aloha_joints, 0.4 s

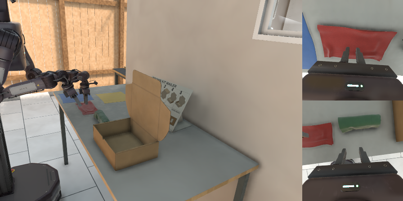R joints -23 -5 9 132 -23 -82 13, 407 -234 941, 43 0 -90, 0 -100 0, 40. L joints 17 -7 -25 77 -6 -94 34, 503 13 846, 3 1 -100, 2 -100 -1, 20. Torso joints 820. Base. Camera 176 -1575 1461, 46 82 -34, 88 -47 6
[0.297, -0.129, -0.438, 1.342, -0.110, -1.638, 0.585, 0.18, -0.399, -0.091, 0.149, 2.298, -0.397, -1.438, 0.225, 0.37, 0.820, 0.000, 0.000, 0.000]

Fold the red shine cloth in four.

[0.293, -0.132, -0.428, 1.335, -0.113, -1.627, 0.579, 0.13, -0.399, -0.091, 0.149, 2.298, -0.397, -1.438, 0.225, 0.37, 0.820, 0.000, 0.000, 0.000]
